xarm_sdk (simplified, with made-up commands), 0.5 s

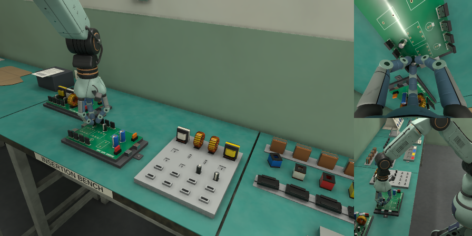R 464 190 37, 0 -1 -100, -51 86 0, 8, tips 0 -11 146, 11 6 146, -10 6 146. Base. Camera -18 -348 432, 79 38 -48, 47 -88 6
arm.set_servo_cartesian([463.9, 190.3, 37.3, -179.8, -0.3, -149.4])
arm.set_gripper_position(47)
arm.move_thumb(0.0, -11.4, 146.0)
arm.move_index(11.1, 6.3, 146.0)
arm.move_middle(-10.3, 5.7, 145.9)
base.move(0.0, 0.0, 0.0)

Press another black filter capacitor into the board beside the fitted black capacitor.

arm.set_servo_cartesian([463.9, 189.7, 35.2, -179.8, -0.3, -149.4])
arm.set_gripper_position(0)
arm.move_thumb(0.0, -3.4, 142.1)
arm.move_index(0.3, 0.3, 140.2)
arm.move_middle(-0.9, 0.1, 140.7)
